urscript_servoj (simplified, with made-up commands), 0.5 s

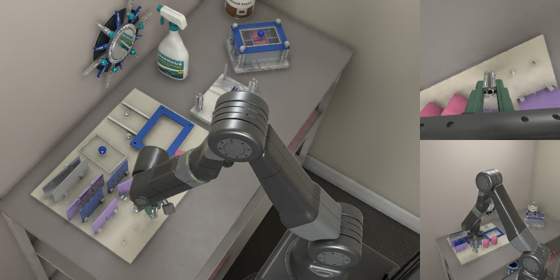R joints -23 45 97 0 38 43, 500 119 92, 0 0 -100, 33 94 0, 19. Torso joints 537. Base. Camera 78 642 1445, 26 -49 -83, -82 -57 8
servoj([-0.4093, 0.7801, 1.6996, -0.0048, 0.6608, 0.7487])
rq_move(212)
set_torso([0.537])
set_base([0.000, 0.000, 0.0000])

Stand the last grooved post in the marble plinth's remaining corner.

servoj([-0.2867, 0.5917, 1.6467, -0.0027, 0.9016, 0.5831])
rq_move(255)
